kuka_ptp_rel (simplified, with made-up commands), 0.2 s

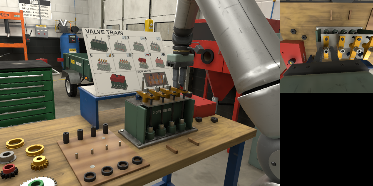R joints -5 32 -43 88 23 69 133, 539 -227 189, 0 -1 -100, -10 100 -1, 26. Torso joints 459. Base. Camera -55 367 366, 80 -54 -26, -55 -83 4

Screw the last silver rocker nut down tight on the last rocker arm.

PTP_REL {A1 2.30, A2 -1.06, A3 3.66, A4 0.05, A5 -2.18, A6 -0.65, A7 -14.04}
